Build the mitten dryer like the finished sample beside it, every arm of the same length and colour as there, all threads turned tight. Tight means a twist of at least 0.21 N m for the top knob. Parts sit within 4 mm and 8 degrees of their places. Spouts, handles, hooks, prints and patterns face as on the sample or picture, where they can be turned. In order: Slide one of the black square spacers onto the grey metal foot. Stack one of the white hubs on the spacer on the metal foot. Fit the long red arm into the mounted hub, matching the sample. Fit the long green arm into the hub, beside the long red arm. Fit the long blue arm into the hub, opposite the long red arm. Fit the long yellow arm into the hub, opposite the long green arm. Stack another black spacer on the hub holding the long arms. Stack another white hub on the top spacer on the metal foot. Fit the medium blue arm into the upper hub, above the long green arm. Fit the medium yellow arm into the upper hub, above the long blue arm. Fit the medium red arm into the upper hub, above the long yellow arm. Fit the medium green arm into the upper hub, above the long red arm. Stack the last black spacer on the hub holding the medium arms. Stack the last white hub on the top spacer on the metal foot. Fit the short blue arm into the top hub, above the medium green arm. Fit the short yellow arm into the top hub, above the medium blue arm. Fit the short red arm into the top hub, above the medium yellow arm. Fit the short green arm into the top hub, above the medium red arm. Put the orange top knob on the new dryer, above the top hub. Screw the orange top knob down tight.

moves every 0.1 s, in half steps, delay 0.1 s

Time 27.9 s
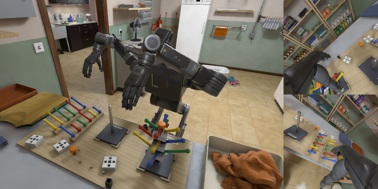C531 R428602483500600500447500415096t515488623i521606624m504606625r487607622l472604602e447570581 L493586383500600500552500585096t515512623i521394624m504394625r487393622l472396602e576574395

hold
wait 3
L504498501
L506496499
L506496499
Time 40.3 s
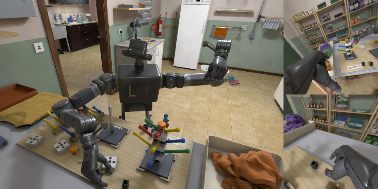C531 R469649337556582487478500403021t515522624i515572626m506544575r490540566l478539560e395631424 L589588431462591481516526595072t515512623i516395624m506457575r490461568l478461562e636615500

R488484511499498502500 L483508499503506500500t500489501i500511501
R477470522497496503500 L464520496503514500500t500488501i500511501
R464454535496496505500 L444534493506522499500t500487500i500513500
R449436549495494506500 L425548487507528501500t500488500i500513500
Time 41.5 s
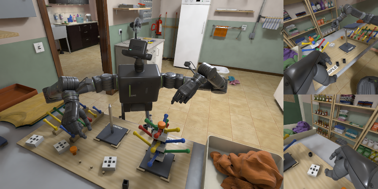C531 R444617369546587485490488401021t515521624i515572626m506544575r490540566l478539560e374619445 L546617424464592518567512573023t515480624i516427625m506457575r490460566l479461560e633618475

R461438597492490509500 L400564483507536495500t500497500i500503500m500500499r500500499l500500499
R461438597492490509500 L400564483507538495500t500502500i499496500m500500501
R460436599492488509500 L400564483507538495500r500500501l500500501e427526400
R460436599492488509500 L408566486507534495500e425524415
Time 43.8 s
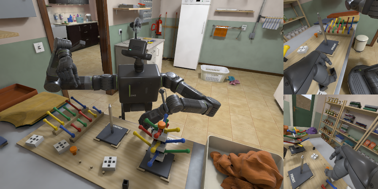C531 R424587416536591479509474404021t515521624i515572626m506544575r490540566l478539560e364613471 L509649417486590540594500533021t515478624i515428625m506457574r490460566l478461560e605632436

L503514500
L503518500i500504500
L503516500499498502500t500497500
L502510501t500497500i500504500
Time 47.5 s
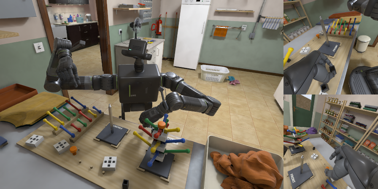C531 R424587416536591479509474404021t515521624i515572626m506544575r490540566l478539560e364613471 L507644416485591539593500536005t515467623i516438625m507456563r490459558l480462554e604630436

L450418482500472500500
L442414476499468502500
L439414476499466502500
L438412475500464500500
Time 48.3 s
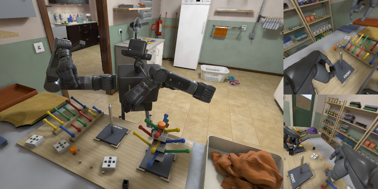C531 R424587416536591479509474404021t515521624i515572626m506544575r490540566l478539560e364613471 L483610406469591528568500573005t515467623i516438625m507456563r490459558l480462555e586603426

L428434503499464502500e431422502
L432454514500466500500
L442472520500472500500
L462492518499480502500
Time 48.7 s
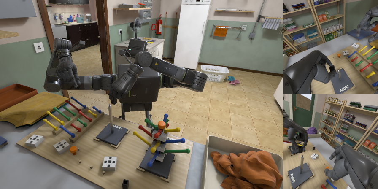C531 R424587416536591479509474404021t515521624i515572626m506544575r490540566l478539560e364613471 L468598406463591520548500588005t515467623i516438625m507456563r490459558l480462555e572587427

L477506512499488502500
L492512506
L499510504
hold
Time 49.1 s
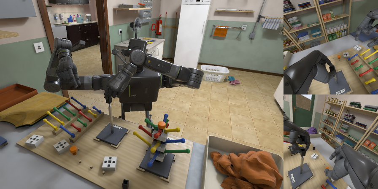C531 R424587416536591479509474404021t515521624i515572626m506544575r490540566l478539560e364613471 L463599407462591517542501591005t515467623i516438625m507456563r490459558l480462555e567584427

hold
hold
L503500503500498500500
L504504501502496501500
L504508501502494501500
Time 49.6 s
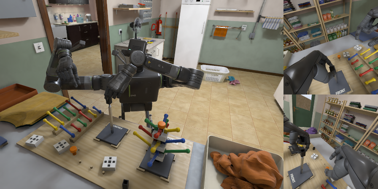C531 R424587416536591479509474404021t515521624i515572626m506544575r490540566l478539560e364613471 L463600407461591517541500591005t515467623i516438625m507456563r490459558l480462555e567584427

L504512501502494501500
L503516503500494500500
L503520503
L502526504
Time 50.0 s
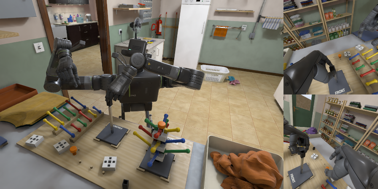C531 R424587416536591479509474404021t515521624i515572626m506544575r490540566l478539560e364613471 L464603407460590516537500593005t515467623i516438625m507456563r490459558l480462555e568585427

L502532501
L502544501e505516494
L503556503e508524494
L503566503e506530489
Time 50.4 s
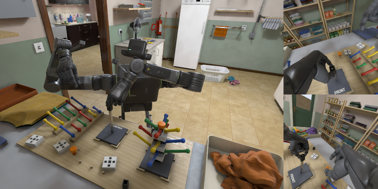C531 R424587416536591479509474404021t515521624i515572626m506544575r490540566l478539560e364613471 L463612407460590516537500593005t515467623i516438625m507456563r490459558l480462555e569588426

L502570501e509532489
L500574503
L502574501
L503574503
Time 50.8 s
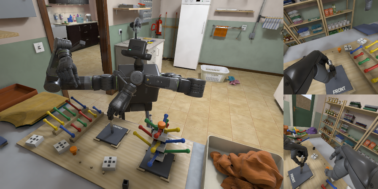C531 R424587416536591479509474404021t515521624i515572626m506544575r490540566l478539560e364613471 L463627407460590516537500593005t515467623i516438625m507456563r490459558l480462555e571594424

L503572503
L503570503
L502566501e501534493
L502552501e499526494
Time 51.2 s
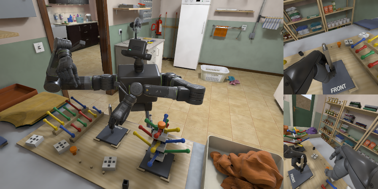C531 R424587416536591479509474404021t515521624i515572626m506544575r490540566l478539560e364613471 L464642407460590516537500593005t515467623i516438625m507456563r490459558l480462555e572603421

L500536503e498520496
L500522503e500514497
L502508501
L503504503
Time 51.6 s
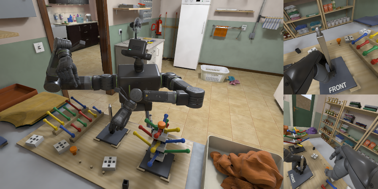C531 R424587416536591479509474404021t515521624i515572626m506544575r490540566l478539560e364613471 L463649407460590516537500593005t515467623i516438625m507456563r490459558l480462555e572607421

hold
hold
Rt500495500i500505499 L502500501t503481494i503519493l499500500
Rt500490500i500511499 L502502501t499500500i500501500l500500501
Rt500485500i500516500 Lt500501500i500499500l501500500
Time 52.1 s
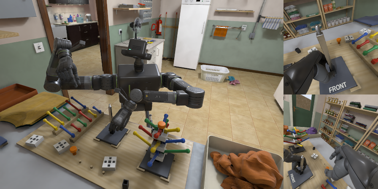C531 R424587416536591479509474404024t515519624i515574625m506544575r490540566l478539560e364613471 L463650407460590516537500593005t515467624i516438625m507456563r490459558l479462554e572608421

Rt500486500i500513500 Lt500501500i500498500l501500500
Ri500508500 L502500501t500501500i500498500
L502494501t500502500i500498500
L503490503t500507500i500495500m500500504r500500502l500500501
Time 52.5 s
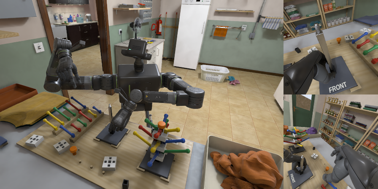C531 R424587416536591479509474404047t515504624i515589625m506544575r490540566l478539560e364613471 L463650407460590516537500593009t515470624i516435625m507456563r490459557l479462554e572608421

R503498503 L504486501i499495500m500500506r500502503l500500502
R508504496503500500500 L511478499i499497500m500500506r500501506l500499504
R516514484 L517468496499500502500i499500500m500500506
R527528468504502498500 L531458497m500500505l500499503
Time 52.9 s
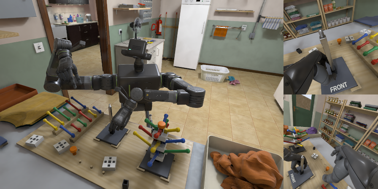C531 R425588415536591480509475404048t515503624i515590625m506544575r490540566l478539560e364613471 L465647407460590516537500593018t515476624i515430625m507457569r490461562l479462557e573607421

R538540454506504499500 L545454499m500500502r500500502
R548552441508504499500 L566450505497498500500m500500502r500500502e558472524
R553558432510504498500 L582450511496496499500e573474531
R556562429510504498500e513504456 L595450516494496501500e584476543
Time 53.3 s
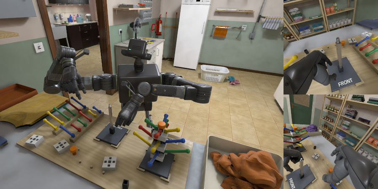C531 R433598404537592483507480402048t515503624i515590625m506544575r490540566l478539560e365614466 L475638407460590514536502593018t515476624i515431625m507457573r490460565l479461559e581603424

R554562428508504496500 L603452523493496499500r500500501
R556560429508504496500 L608450527493494499500
R554564428510504498500 L606452528493494499500
R555566427510504498500 L609452525494494501500
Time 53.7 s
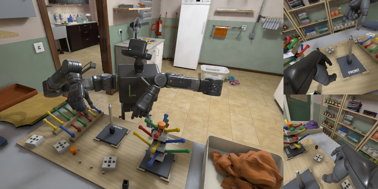C531 R444611390538592489504487401048t515503624i515590625m506544575r490540566l478539560e369615455 L496628411459591508532506594018t515476624i515431625m507457574r490460566l479461559e600599435

R554566428508504496500 L609454525493496499500
R552566434508504496500 L608454527494496498500e580504589
R549570437508504496500 L608452527494494498500e573506594
R547576440507504498500 L606450525493494499500e568516597
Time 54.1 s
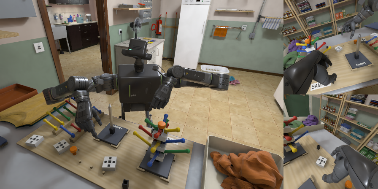C531 R455626375540592495502494400048t515503624i515590625m506544575r490540566l478539560e376619443 L518619416459591502528511595018t515476624i515431625m507457574r490460566l479461559e618600452

R543578442505504497500 L606452525493496499500e558524597
R538578448505504497500 L606452525494496501500e549526598
R532574459504504498500 L606452525496494499500e540524596
R522562474503502500500 L606452525494494498500
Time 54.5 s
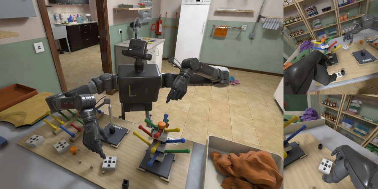C531 R464642364542591499499499400048t515503624i515590625m506544575r490540566l478539560e383626434 L540609421459591496525516596018t515476624i515431625m507457574r490460566l479461559e630604473

R511548486501502498500e507514495 L606452525493494499500
R502532494 L606452525493494499500
R498516499 L603452526494494498500
R499506502 L603452526494494498500
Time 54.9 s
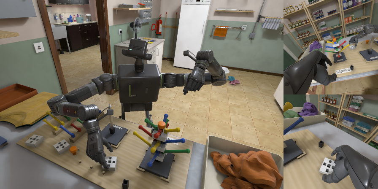C531 R466651360542591499498500400048t515503624i515590625m506544575r490540566l478539560e385629432 L562600426460591489520520596018t515476624i515431625m507457574r490460566l479461559e635609491

L603452526493494499500
L595458524494496498500
L580464519494496498500
L557472513
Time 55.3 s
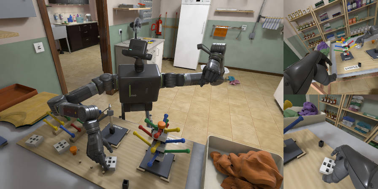C531 R466652361542591499498500400048t515503624i515590625m506544575r490540566l478539560e385630432 L583591430461591484517525595018t515476624i515431625m507457574r490460566l479461559e636613500

L535482508498498499500
L515490504
hold
hold
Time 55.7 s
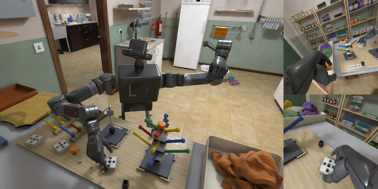C531 R466652360542591499498500400048t515503624i515590625m506544575r490540566l478539560e385630432 L590588431462591482516526595018t515476624i515431625m507457574r490460566l479461559e636614502

L497498503
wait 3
R496498502 L496498502
hold
L496498502
hold
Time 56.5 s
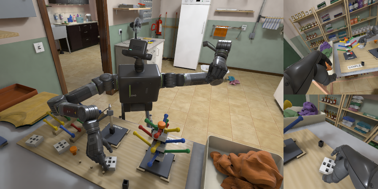C531 R466652360542591499498500400048t515503624i515590625m506544575r490540566l478539560e385630432 L589588432462591482516526595018t515476624i515431625m507457574r490460566l479461559e636614502

hold
R499502502t500504500i500496500
R497504500t500506500i500494500
R496510502t500506500i500494500
R496514502t500505500i500494500
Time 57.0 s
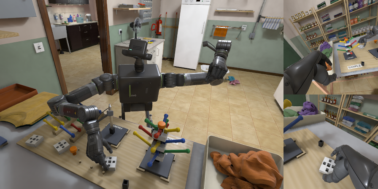C531 R466653360542591499498500400044t515506624i515586625m506544575r490540566l478539560e385630433 L589588432462591482516526595018t515476624i515431625m507457574r490460566l479461559e636614502

R499516502t500505500i500494500
R499516502t500505500i500494500
R499512502i500495500
R497508503t500506500i501493500m500500499l501500499
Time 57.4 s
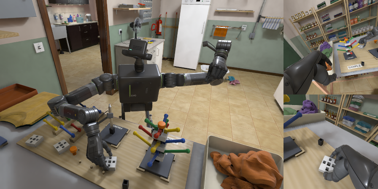C531 R466656360542591499498500400035t515512624i515580625m506544575r490540566l478539560e385631433 L589588432462591482516526595018t515476624i515431625m507457574r490460566l479461559e636614502

Rt501521497i502478496m500500497r500500498l501500498
R496504502t503536491i505464490r500500497l501500497
Rt503541489i505460487m500500497
Rt504542488i505459486m500500497r500500497l501500497
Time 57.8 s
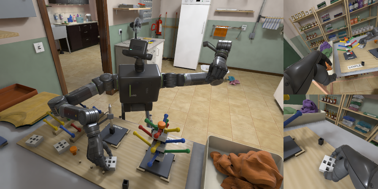C531 R466657360542591499498500400032t515513624i515578625m506544572r490540565l479539558e384632433 L590588431462591482516526595018t515476624i515431625m507457574r490460566l479461559e636614502

Rm500500497r500500497
Rt504541487m500500497l501500497
Rm500500497r500500497
Rm500500497l500500498
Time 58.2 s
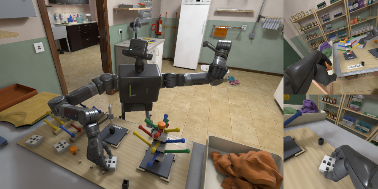C531 R466657360542591499498500400032t515514624i515578625m506544569r490540561l479539555e384632433 L590588432462591482516526595018t515476624i515431625m507457574r490460566l479461559e636614502

hold
R496502502502500501500m500500498r500501498l501499500
Rl501499501
hold
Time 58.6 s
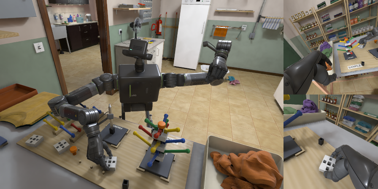C531 R466657360542591499499500400032t516514624i514578625m506544565r490540559l479539554e384632433 L589588432462591482516526595018t515476624i515431625m507457574r490460566l479461559e636614502

hold
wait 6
R496494502
R497486503
R497468503
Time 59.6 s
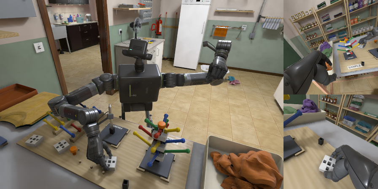C531 R466656360542591500499500400032t516514624i514578625m506544565r490540558l479538554e385632433 L590588432462591482516526595018t515476624i515431625m507457574r490460566l479461559e636614502

R497456503
R499458502
R502472501
R500486500
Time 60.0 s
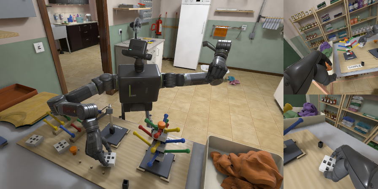C531 R465649361542591500498500400032t516514624i514578625m506544565r490540558l479538554e385629432 L589588432462591482516526595018t515476624i515431625m507457574r490460566l479461559e636614502

hold
hold
hold
R497494503 L497494503
R497486503498500499500e503496503 L499486504e500490503
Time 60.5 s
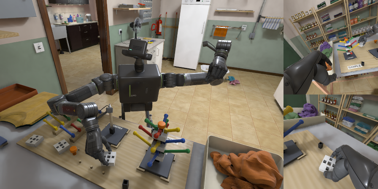C531 R466648360542591500498501400032t516514624i514578625m506544565r490540558l479538554e386629432 L589588432462591482516526595018t515476624i515431625m507457574r490460566l479461559e636614502

R499472504e506490505 L498476506497500500500e499478507
R499462504497500500500e511482506 L496464507e498466512
R499456504e512474507 L498458506e500456510
R499450502e515468507 L499448504e499450504
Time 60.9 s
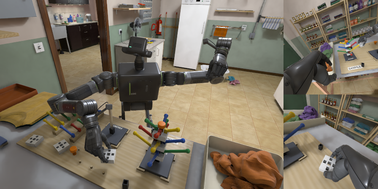C531 R465643361542591499498499400032t516514624i514578625m506544565r490540558l479538554e386627433 L589583432462590481516527595018t515476624i515431625m507457574r490460566l479461559e636610503

R499442502e516462506 L499442502e497446497
R497448500e512462507 L497448500e499448502
R499456502e511464509 L499456502e498454506
R499458502e510462510 L497458503e498456509
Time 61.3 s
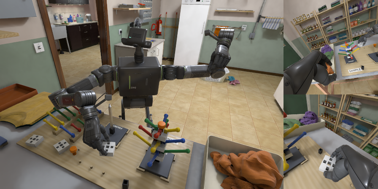C531 R465632361542591499498499400032t516514624i514578625m506544565r490540558l479538554e389619434 L589573433462590481516527595018t515476624i515431625m507457574r490460566l479461559e636599503

R499450502e511458509 L497452503e498452506
R499454502e509460508 L499454502e498452509
R499460502e509464508 L499458502e498456506
R499460502e509464508 L497458500e497458503
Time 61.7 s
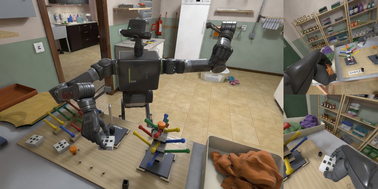C531 R465623361542591499498499400032t516514624i514578625m506544565r490540558l479538554e391611436 L589564433462590481516527595018t515476624i515431625m507457574r490460566l479461559e635589505

R499454502e509460508 L497454500e497454500
R497456500e509458508 L499454502e499454504
R499454502e511458506 L499452502e497452503
R499452502e511458506 L498452499e499452502
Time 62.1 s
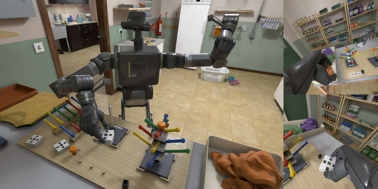C531 R465615361542591499498499400032t516514624i514578625m506544565r490540558l479538554e393603437 L589555433462590481516527595018t515476624i515431625m507457574r490460566l479461559e635580505

R499452502e509458505 L498452499e499452502
R497458500e509462505 L497456500e497456500
R498454499e510460503 L497454500e498456499
R498456499e510460503 L498454499e498456499
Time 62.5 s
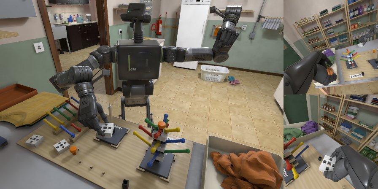C531 R465605361542591499498499400032t516514624i514578625m506544565r490540558l479538554e395594438 L589545432462590481516527595018t515476624i515431625m507457574r490460566l479461559e635571505

R499454502e509460502 L500452500e497454497
R499458502e509464502 L499456502e498458496
R499458502501500498500e509466502 L497460500e498460496
R497458500e510466500 L497458500e498460496
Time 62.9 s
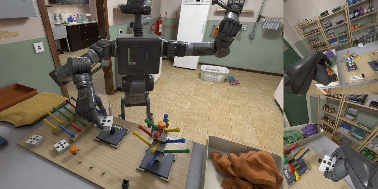C531 R466597361542591499498499400032t516514624i514578625m506544565r490540558l479538554e397587439 L589536432462590481516527595018t515476624i515431625m507457574r490460566l479461559e634562505

R497466500e509472502 L497464500501500498500e500462500
R499474502e509478502 L497472500e500468503
R499482502e510490500 L497482500500500500500
Re508502499 Le500498497
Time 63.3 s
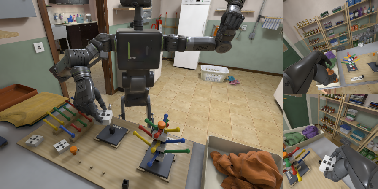C531 R466590360542591499498500400032t516514624i514578625m506544565r490540558l479538554e399581440 L589529431462591482517526595018t515476624i515431625m507457574r490460566l479461559e634554505

L499496504
hold
R497494503500500500500
hold
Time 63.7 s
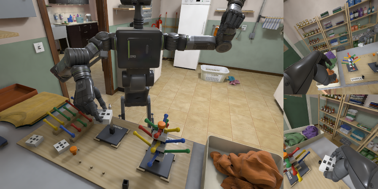C531 R466589360542591499498500400032t516514624i514578625m506544565r490540558l479538554e400581440 L589529431462591482516526595018t515476624i515431625m507457574r490460566l479461559e634554504

hold
B499501495
B495504484
B491508469
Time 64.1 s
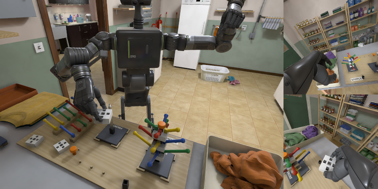C531 R465589361542591499498500400032t516514624i514578625m506544565r490540558l479538554e400581440 L589529431462591482517526595018t515476624i515431625m507457574r490460566l479461559e634554504

B487512454
B484515442
R502496504 B482517434
B480518428
